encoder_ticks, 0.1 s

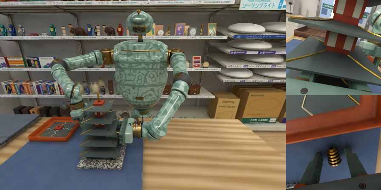R joints 86 56 -100 105 -116 79 108, 453 -256 27, -3 17 -98, -99 -13 1, 42. L joints 84 6 -120 42 -123 -66 69, 609 -82 133, 9 -100 0, -100 -9 0, 45. Torso joints 309. Base. Camera 1048 128 459, -93 -11 -36, -11 99 0
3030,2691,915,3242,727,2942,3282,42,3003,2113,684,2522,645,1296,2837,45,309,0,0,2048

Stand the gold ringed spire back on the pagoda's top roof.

3030,2692,915,3243,728,2943,3281,2,3003,2114,685,2522,645,1296,2837,35,309,0,0,2048
